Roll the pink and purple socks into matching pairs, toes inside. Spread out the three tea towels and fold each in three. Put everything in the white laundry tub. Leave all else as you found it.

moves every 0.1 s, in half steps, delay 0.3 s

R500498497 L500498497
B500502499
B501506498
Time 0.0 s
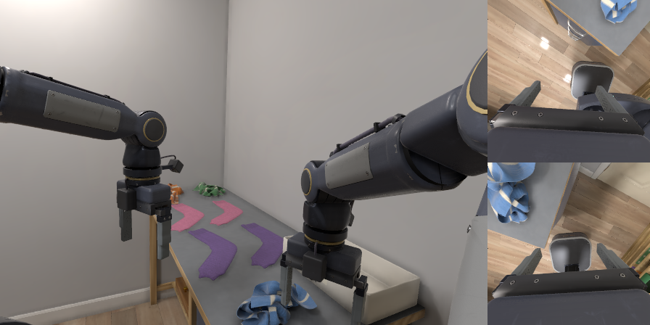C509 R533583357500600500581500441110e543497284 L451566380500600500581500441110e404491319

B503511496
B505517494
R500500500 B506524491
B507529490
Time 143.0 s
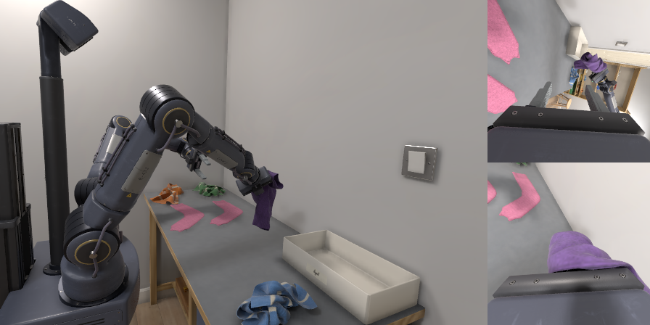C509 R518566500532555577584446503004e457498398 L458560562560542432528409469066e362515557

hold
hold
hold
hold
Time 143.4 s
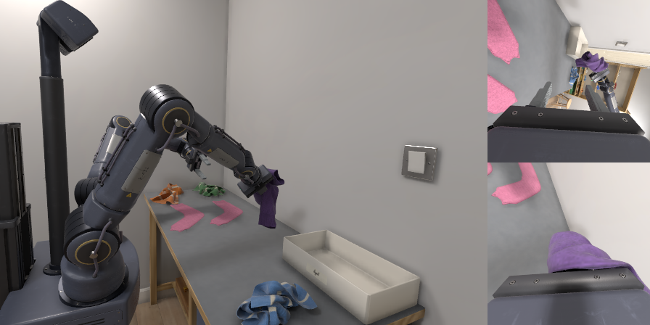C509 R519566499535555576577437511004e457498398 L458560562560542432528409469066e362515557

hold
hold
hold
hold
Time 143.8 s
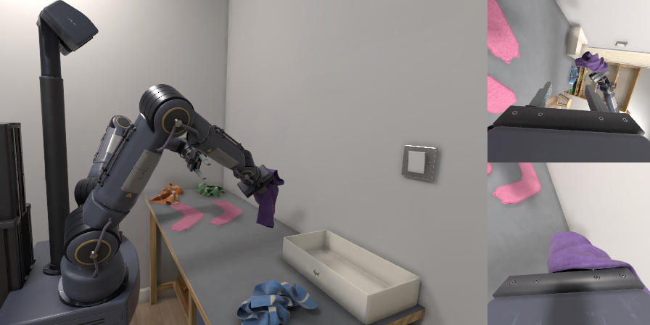C509 R519566499535555576577437511004e457498398 L458560562560542432528409469066e362515557

hold
hold
hold
hold
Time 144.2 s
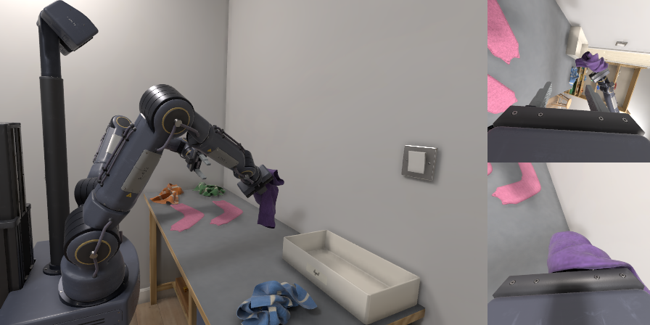C509 R519566499535555576577437510004e457498398 L458560562560542432528409469066e362515557

hold
hold
hold
hold
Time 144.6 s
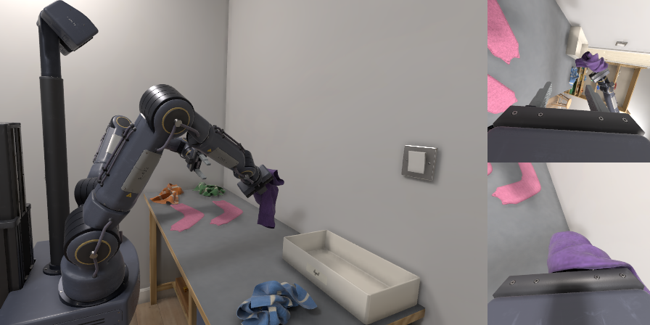C509 R519566499535555576577437510004e457498398 L458560562560542432528409469066e362515557

hold
hold
hold
hold
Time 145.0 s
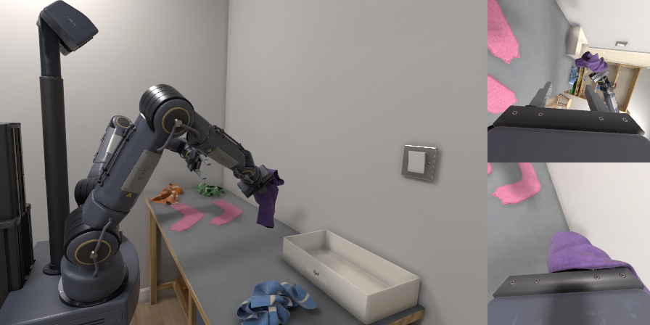C509 R519566499535555576577437510004e457498398 L458560562560542432528409469066e362515557

hold
hold
hold
hold
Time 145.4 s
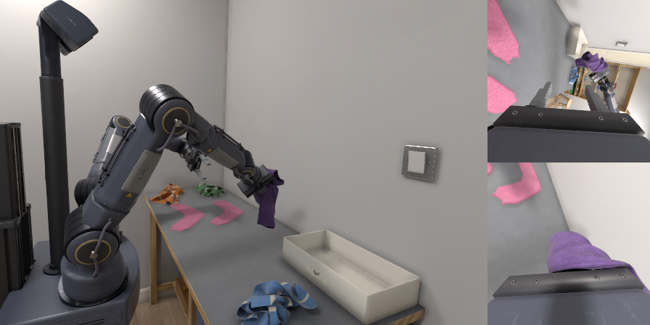C509 R519566499535555576577437510004e457498398 L458560562560542432528409469066e362515557

hold
hold
hold
hold
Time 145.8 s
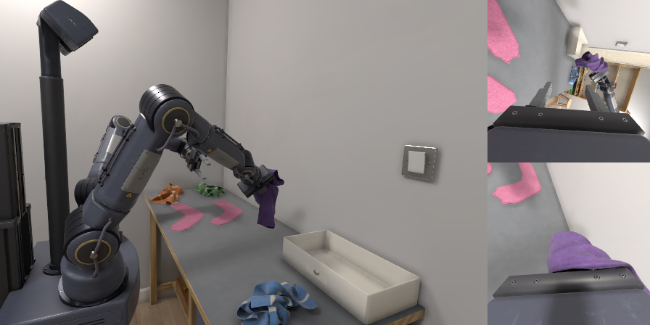C509 R519566499535555576577437510004e457498398 L458560562560542432528409469066e362515557

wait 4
R497502498492492487500
R494504498486484478500
R494504498483480475500
R495504496483480475500
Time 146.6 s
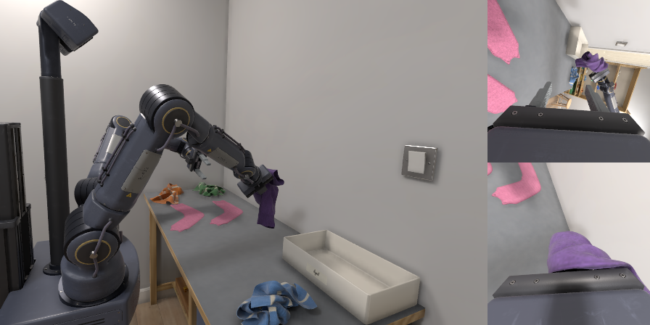C509 R519566499535555576574435514004e457498398 L458560562560542432528409469066e362515557

R495504496483480475500
R492504497484480474500
R494502498484480474500
R495502496483482475500
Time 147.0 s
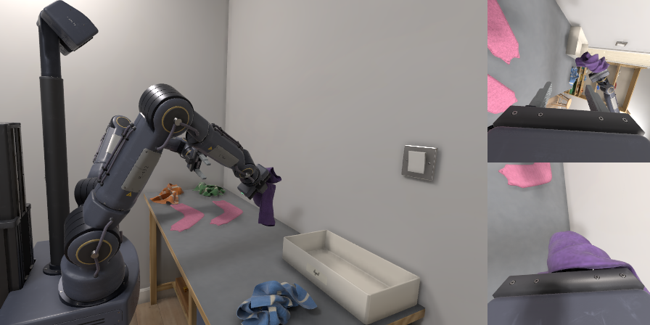C509 R518567499534559574558425533004e456498399 L458560562560542432528409469066e362515557

R498502496483482475500
R498502496483482475500
R499502494483480475500
R499502494483480475500
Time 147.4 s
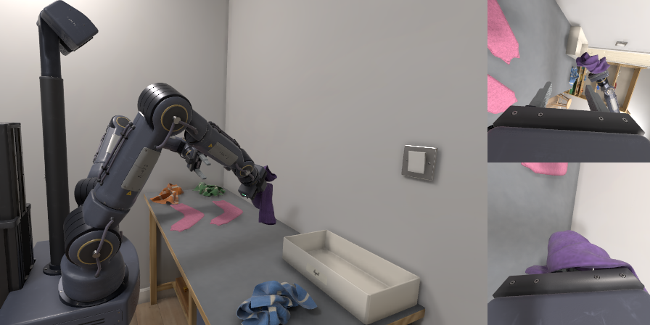C509 R517568499535561571537421549004e455497400 L458560562560542432528409469066e362515557

R499502494484482474500
R500502497484482474500
R501500496483480475500
R501500496482480474500e492494514
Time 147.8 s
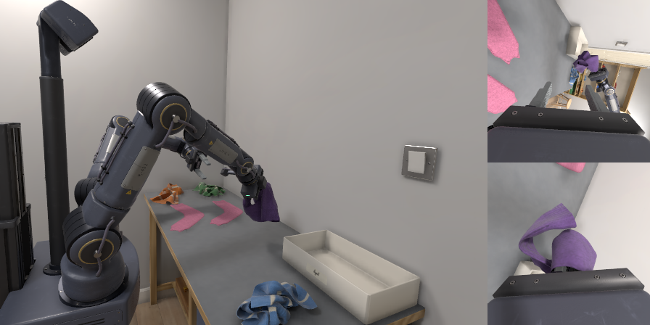C509 R517569499537563568514424563004e454497401 L458560562560542432528409469066e362515557

R501498496483482475500
R501498496483482475500
R504498495483482475500
R504496495484482474500
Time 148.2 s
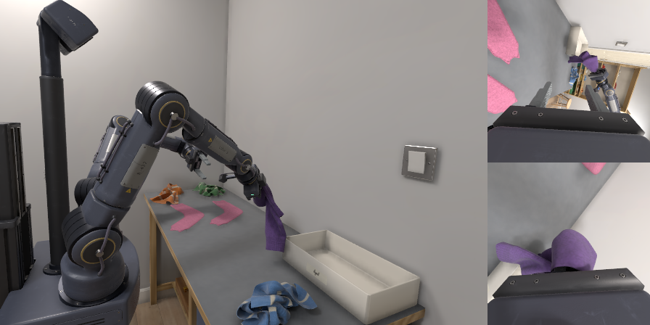C509 R517569498539565565491432573004e453495403 L458560562560542432528409469066e362514557

R505496496484482474500
R505496496482482474500
R505494496483482475500
R504494498484482474500
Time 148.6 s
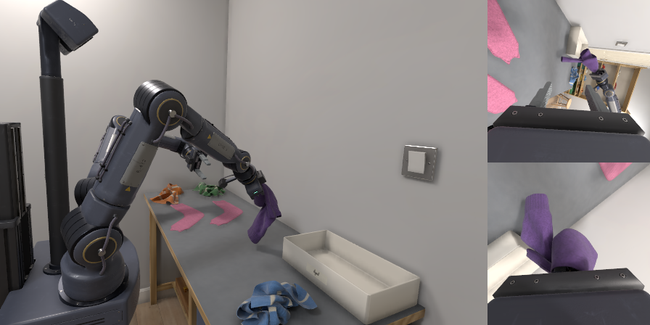C509 R518569498543565563468446578004e452495405 L458560562560542432528409469066e362514557

R505494496484484474500
R504492498483484475500
R505492496482482474500
R506492499482482474500
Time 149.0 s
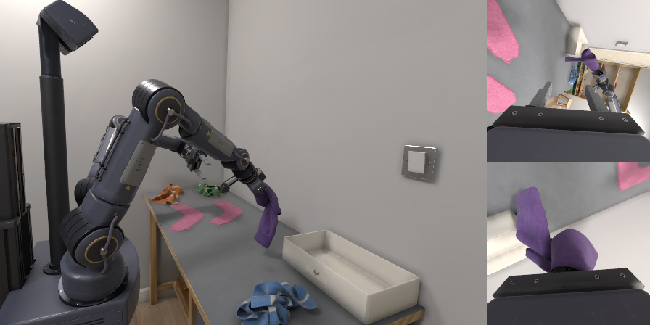C509 R520568498548564560447467578004e450494406 L458560562560542432528409469066e362514557

R500490503484482474500
R495488506486480475500
R490488510485480477500
R487490511485480477500e496498505
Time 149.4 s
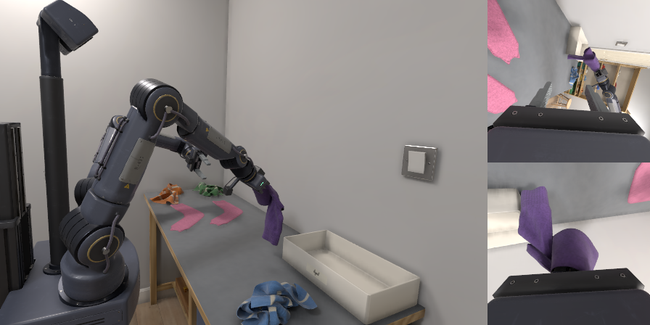C509 R521567498551563559434486574004e448493408 L458560562560542432528409469066e362514557

R486490512486480475500e498498503
R486490512488480476500e493498507
R485490514486480478500
R485488514486480475500
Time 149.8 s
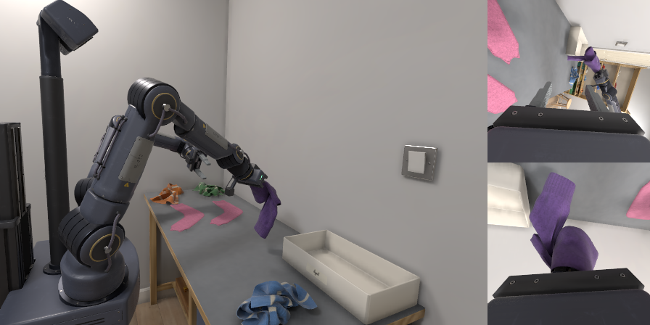C509 R518564501554560560422507563004e447493409 L458560562560542432528409469066e362514557

R485486514486480475500
R484486515486480475500
R484488515486480475500
R482488514486478475500e487496511
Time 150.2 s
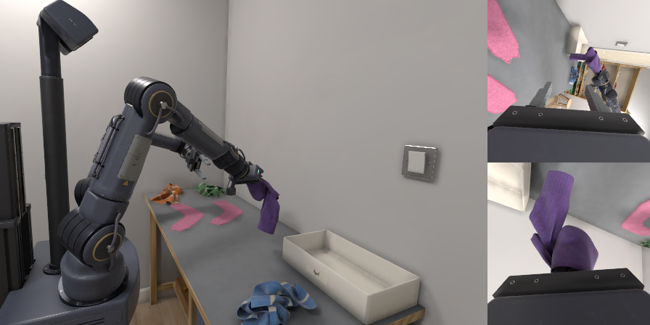C509 R515562505555557562417527549004e443492412 L458560562560542432528409469066e362514557

R482486514487480473500e485496511
R482486514489480475500e475494521
R481488516488480476500e459494537
R481488516487480473500e440494553
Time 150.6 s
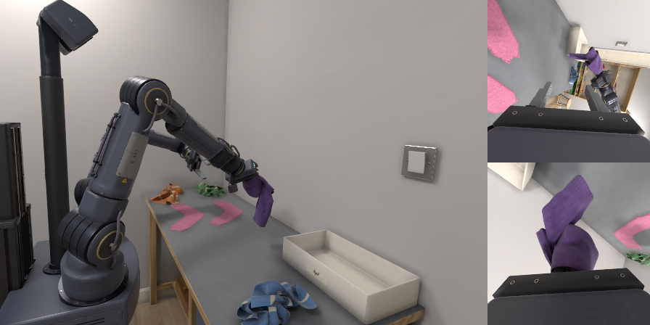C509 R512560508556553564418548532004e440491414 L458560562560542432528409469066e362514557

R480486518487480473500e424500564
R478482516487480473500e429504560
R479484515487480473500e440506548
R479484515490480473500e446510547
